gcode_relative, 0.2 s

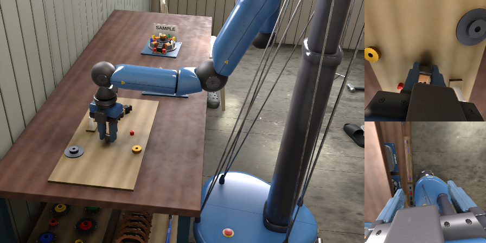R 178 -493 108, 0 0 -100, -94 -33 0, 94. L 523 321 32, -1 0 -100, 99 -14 -1, 27. Base. Camera 111 1288 783, 14 -82 -55, -98 -21 5

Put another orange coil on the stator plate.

T2 G91 G1 X-0.4 Y-1.1 Z11.0 A0.0 B0.0 C0.0 S0.0
